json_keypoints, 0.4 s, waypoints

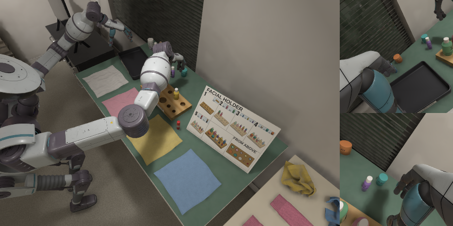R 952 102 170, -1 0 -100, 96 30 -1, 56, tips 21 20 153, 30 96 155, 6 96 154. L 710 459 241, 0 0 -100, -100 0 0, 119, tips 22 14 152, 30 -130 154, 6 -130 154. Base. Camera 506 -806 1054, 25 55 -80, 91 -42 -1
{"right": {"points": [954.0, 102.7, 290.2, 916.2, 90.9, 170.7, 988.7, 113.3, 169.7], "thumb": [20.9, 20.0, 152.8], "index": [30.1, 96.5, 154.7], "middle": [5.6, 96.0, 154.1]}, "left": {"points": [710.1, 458.8, 360.9, 640.5, 459.0, 241.0, 779.5, 459.0, 240.8], "thumb": [21.5, 13.7, 151.9], "index": [29.9, -129.7, 153.6], "middle": [5.8, -130.2, 154.5]}, "base": [0.0, 0.0, 0.000]}

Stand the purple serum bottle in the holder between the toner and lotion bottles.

{"right": {"points": [991.3, 207.7, 278.1, 955.0, 194.9, 158.3, 1026.5, 219.8, 157.9], "thumb": [20.9, 20.1, 152.8], "index": [30.1, 96.3, 154.3], "middle": [5.6, 95.6, 154.0]}, "left": {"points": [709.6, 459.3, 361.0, 640.1, 459.3, 241.0, 779.1, 459.3, 240.9]}, "base": [-0.1, 0.0, 0.000]}
